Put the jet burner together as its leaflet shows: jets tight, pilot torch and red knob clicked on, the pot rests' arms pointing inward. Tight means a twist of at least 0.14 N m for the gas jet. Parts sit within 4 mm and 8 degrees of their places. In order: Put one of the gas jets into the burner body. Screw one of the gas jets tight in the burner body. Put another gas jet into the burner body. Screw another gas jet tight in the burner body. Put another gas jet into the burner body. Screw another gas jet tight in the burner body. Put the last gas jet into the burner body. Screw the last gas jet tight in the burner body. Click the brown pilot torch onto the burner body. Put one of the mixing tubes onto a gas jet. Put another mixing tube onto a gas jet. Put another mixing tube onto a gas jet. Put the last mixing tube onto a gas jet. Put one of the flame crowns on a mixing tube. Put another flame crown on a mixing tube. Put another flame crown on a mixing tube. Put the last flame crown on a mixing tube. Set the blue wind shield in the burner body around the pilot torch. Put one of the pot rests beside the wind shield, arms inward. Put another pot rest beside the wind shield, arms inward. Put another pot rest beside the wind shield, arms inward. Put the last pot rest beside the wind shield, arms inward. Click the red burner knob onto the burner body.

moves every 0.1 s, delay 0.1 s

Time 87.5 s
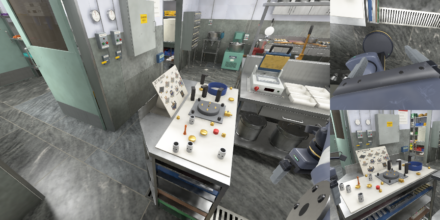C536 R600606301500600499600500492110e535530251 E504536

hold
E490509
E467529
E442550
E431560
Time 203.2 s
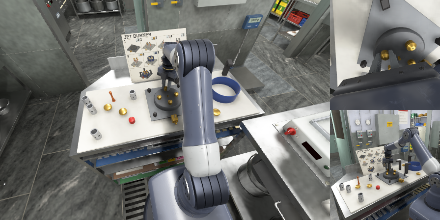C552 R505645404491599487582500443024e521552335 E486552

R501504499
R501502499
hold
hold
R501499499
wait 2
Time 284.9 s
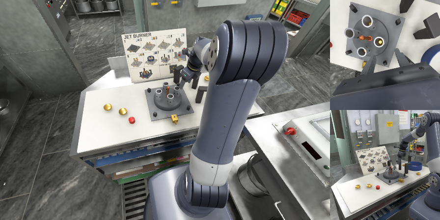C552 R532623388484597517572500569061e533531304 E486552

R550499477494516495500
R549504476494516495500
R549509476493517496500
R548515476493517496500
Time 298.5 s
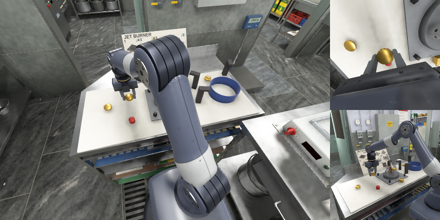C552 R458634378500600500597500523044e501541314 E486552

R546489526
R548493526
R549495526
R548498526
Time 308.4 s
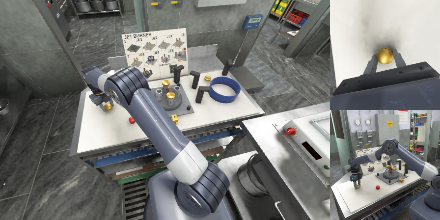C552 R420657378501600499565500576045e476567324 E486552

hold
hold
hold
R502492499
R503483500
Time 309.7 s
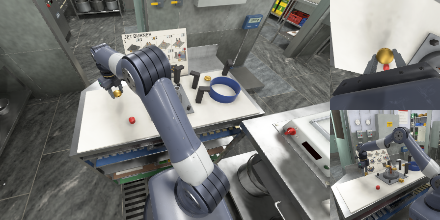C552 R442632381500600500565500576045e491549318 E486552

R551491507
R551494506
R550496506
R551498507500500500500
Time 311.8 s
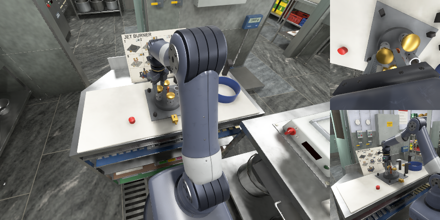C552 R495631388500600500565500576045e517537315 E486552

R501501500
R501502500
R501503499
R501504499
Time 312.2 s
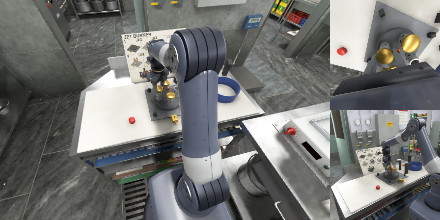C552 R495632389500600500565500576045e517537315 E486552

R501504499
R501505499
R500505499
R500503499
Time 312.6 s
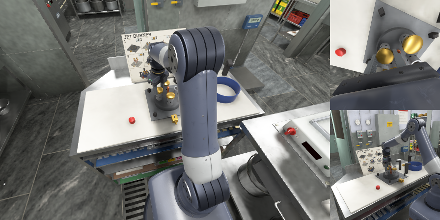C552 R495635388500600500565500576045e517538316 E486552

hold
hold
R501499499
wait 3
R500499500500500500510
R500499500500500500509
hold
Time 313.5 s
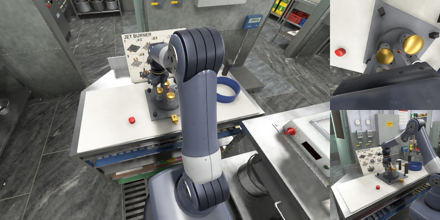C552 R495635388500600499565500576045e517538316 E486552

R501500499
R501497499
R501491499
R502482500
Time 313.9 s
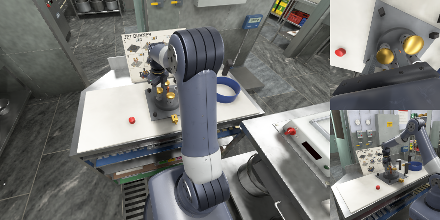C552 R495635388500600499565500576054e517538316 E486552

R505469502
R513462507500502500509
R527469516501506501500
R538482524501510501500
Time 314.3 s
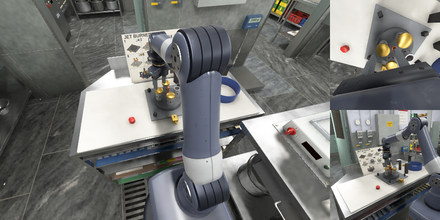C552 R497623390500600500566500575059e519536313 E486552

R543491528501513501500
R544497529502515501500
R545499529502517502500
R544500528502517502500
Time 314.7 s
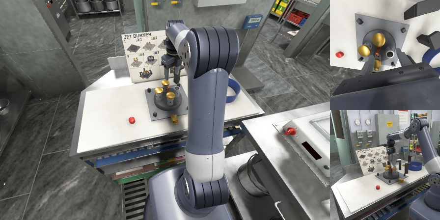C552 R515618401498600502579500562063e525539319 E486552

R543500527503517501500
R542500527503517500500
R541501527503517500500
R541502527503517501500
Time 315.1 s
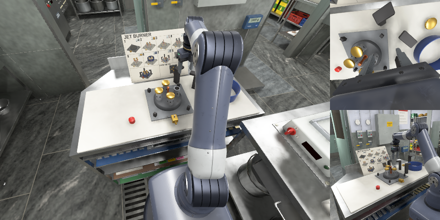C552 R534618414497600506592500539063e533544327 E486552

R542504527503518501500
R542507526503517500500
R542510526503517500500
R542514526503517500500
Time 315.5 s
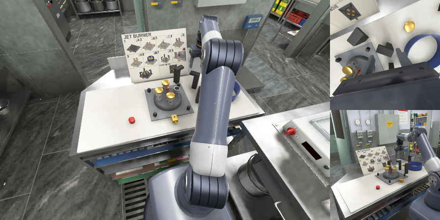C552 R552620425498599510599500514063e541554336 E486552

R540519525503515500500
R537525524503514500500
R532532520502512499500
R526538516502509499500
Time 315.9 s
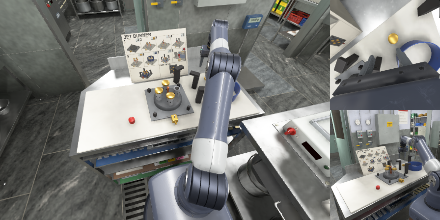C552 R570629436501599514599501490063e549569346 E486552

R516538510
R509533505
R504523502
R501514500500500500500
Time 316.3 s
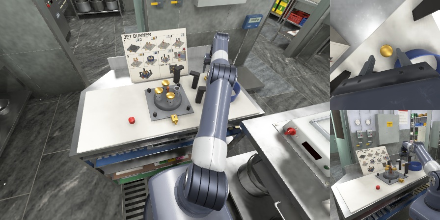C552 R578645441503599515598500482063e553582351 E486552

hold
hold
hold
hold
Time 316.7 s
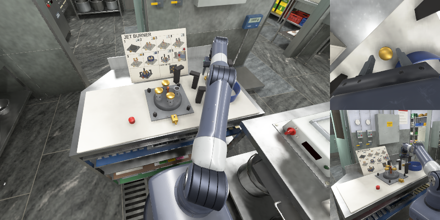C552 R579649442503599515598500482063e554584352 E486552

R499505497
R499511495
R500514496
R500514498
R500512499
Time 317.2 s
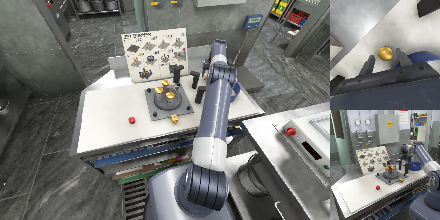C552 R578653441503599515598500482063e554582351 E486552

R500508499
R500503499
hold
hold
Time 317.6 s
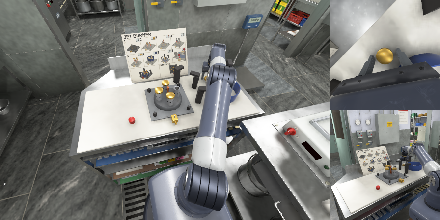C552 R578657441503599515598500482063e554584352 E486552

R500499499500500500460
R500499499500500500460
R500500499500500500460
R500499499500500500460
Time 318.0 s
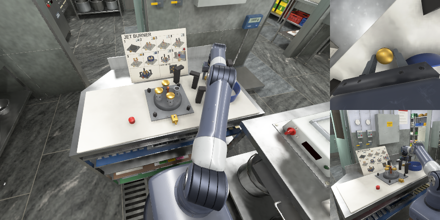C552 R578657441503599515598500482046e554584352 E486552

R500499499500500500490
R500499499500500500490
R500499499500500500490
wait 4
R500492499
R499481499
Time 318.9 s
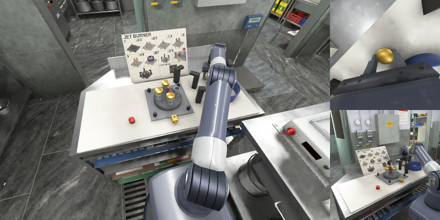C552 R578657441502599514598500482045e554584352 E486552

R498465498
R496453496
R490448491501502500500
R483449485500504500500
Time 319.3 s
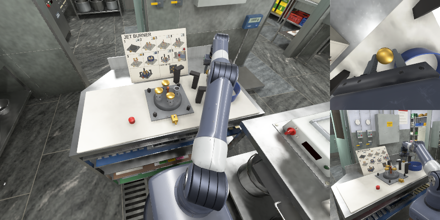C552 R577641440503599515598500481045e553579350 E486552

R474456477500507500500
R467466472500509500500
R461477467500510500500
R460488465499510500500
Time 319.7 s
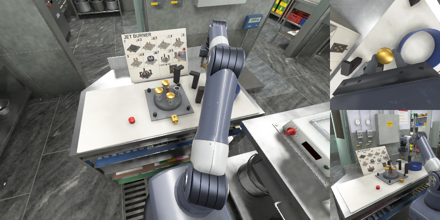C552 R565624430505599515596500470045e546560340 E486552

R458494464499510500500
R457498464500510501500
R457500464500510501500
R458501463499510500500
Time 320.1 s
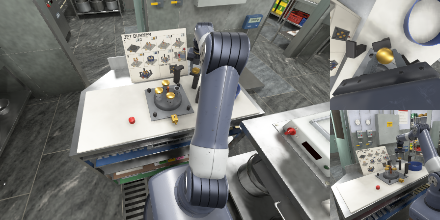C552 R546623415507599514590500456045e536544327 E486552

R458503463499510500500
R458506464500509500500
R463509468500505501500
R470512474500502501500
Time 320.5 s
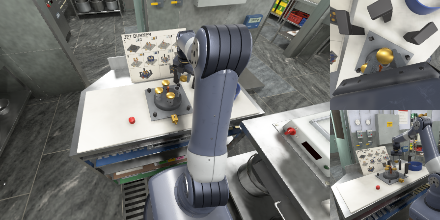C552 R527625400509599513583500444045e528536315 E486552

R482512484
R491511492
R498506497
hold
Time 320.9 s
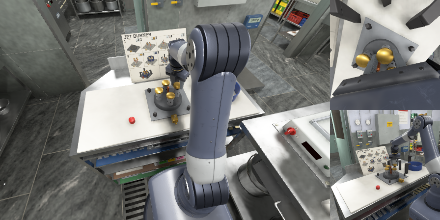C552 R520631394509599513583500444045e525534312 E486552

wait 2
R500500500
R500501500
R500503500
R501504499
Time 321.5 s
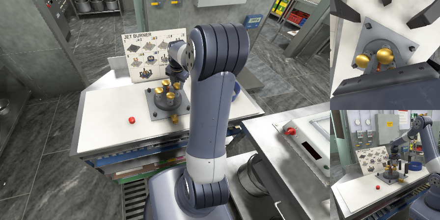C552 R520631394509599513583500444045e525535312 E486552

R501505499
R501505499
R500504499
R500503499
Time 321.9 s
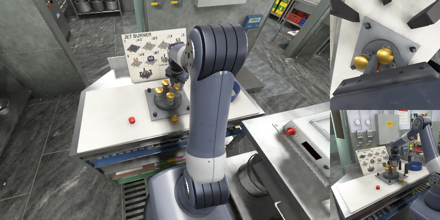C552 R520634394509599513583500444045e525535313 E486552

R501502499
hold
hold
R500499500
hold
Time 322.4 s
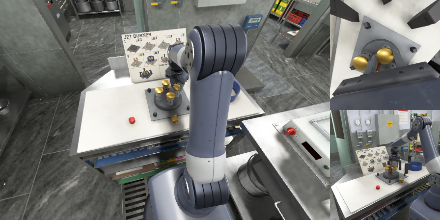C552 R520635394509599513583500444045e525535314 E486552

hold
R501499499
R501500499500500500510
R501500499500500500509
hold
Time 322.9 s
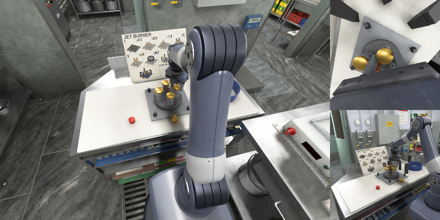C552 R520635394509599513583500444052e525535314 E486552

hold
hold
R500495499
R501488499
R504476501
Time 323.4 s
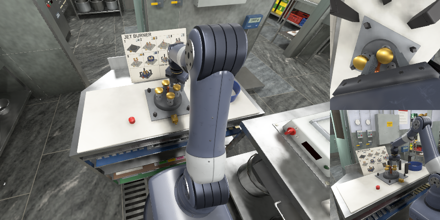C552 R520633394509599513583500444054e525535313 E486552

R510465503500500500474
R522465507499497501500
R535474512497493501500
R544486516497491502500
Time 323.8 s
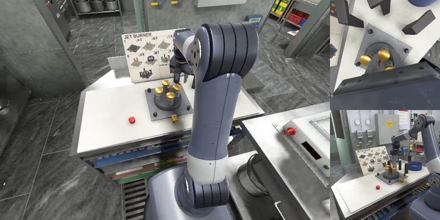C552 R527620397507599512584500446035e527533310 E486552

R548494517497490502500
R548500517496489502500
R547504517496488501500
R547508516496488501500
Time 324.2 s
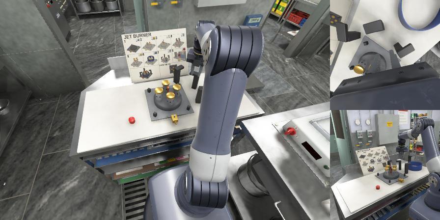C552 R548618404502600507592500461028e535537317 E486552

R545511515496488501500
R543519515497489501500
R540527514497490500500
R530532510498493500500
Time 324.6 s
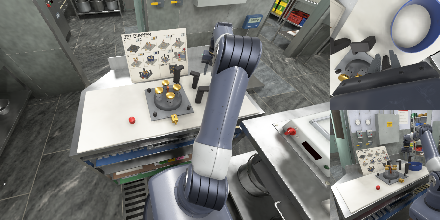C552 R567625411500600501597501477028e545547329 E486552

R519534506
R509527502
R504518500
R501509500
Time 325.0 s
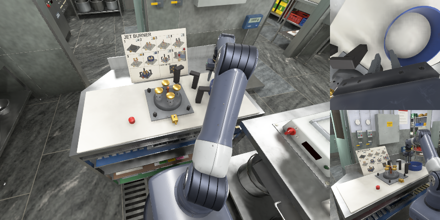C552 R574638413499600500598501482028e551556336 E486552

hold
hold
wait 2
R500506496
R500513494
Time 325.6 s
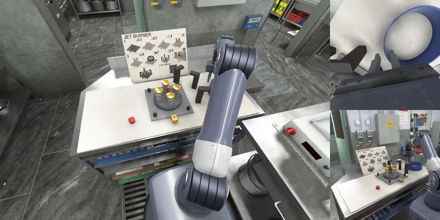C552 R575640413500600500598500482028e551556336 E486552

R500517496
R499518498
R499515499
R500511499
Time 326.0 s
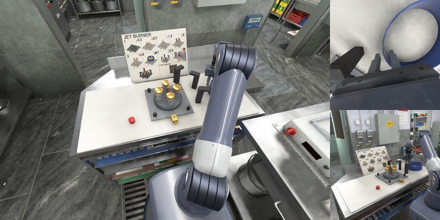C552 R574647412500600500598500482028e551557337 E486552

hold
hold
R500499499500500500472
hold
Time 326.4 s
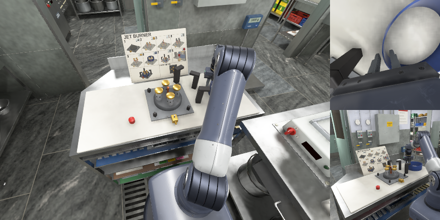C552 R574650412499600500598500482028e552558338 E486552

hold
hold
hold
hold
